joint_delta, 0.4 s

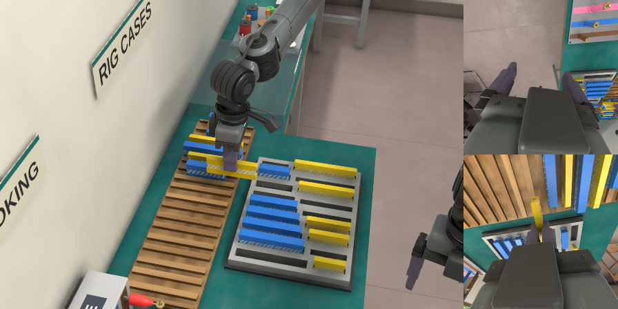R joints -33 -6 7 108 6 -75 60, 215 -274 94, 0 -1 -100, -96 -27 0, 11. L joints 3 0 -5 99 -1 -102 6, 448 209 228, 0 0 -100, 0 -100 0, 94. Torso joints 684. Base. Camera 1081 186 953, -67 -36 -65, -48 88 1

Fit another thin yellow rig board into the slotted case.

R483592278503661517579489 B500500500
